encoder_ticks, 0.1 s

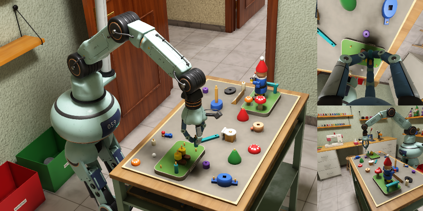R joints 13 42 72 2 61 91, 595 -133 155, 1 0 -100, -25 -97 0, 10, tips 0 -13 146, 13 6 146, -11 7 146. Torso joints 306. Base. Camera 1229 -1314 1126, -47 71 -52, 86 51 -9
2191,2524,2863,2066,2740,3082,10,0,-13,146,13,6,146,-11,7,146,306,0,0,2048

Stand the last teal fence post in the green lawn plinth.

2239,2456,2997,2071,2679,3031,0,0,-2,141,-1,0,138,3,-1,138,306,0,0,2048
